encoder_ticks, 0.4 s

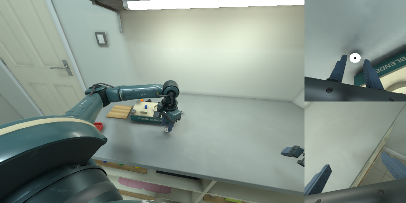R joints 92 52 -84 136 -129 99 -86, 450 -203 153, 69 -18 -70, -26 -96 -1, 110. L joints 74 52 -73 111 -98 97 41, 430 223 44, 1 -1 -100, 26 96 0, 36. Torso joints 332. Base. Head 39 34. Camera 98 55 439, 65 52 -56, 62 -78 0
3093,2641,1089,3592,576,3173,1070,110,2890,2643,1218,3310,936,3150,2519,36,332,0,0,2048,2487,2432

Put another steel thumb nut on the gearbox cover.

3093,2641,1089,3592,576,3173,1070,110,2859,2641,1202,3301,903,3116,2511,36,332,0,0,2048,2485,2432
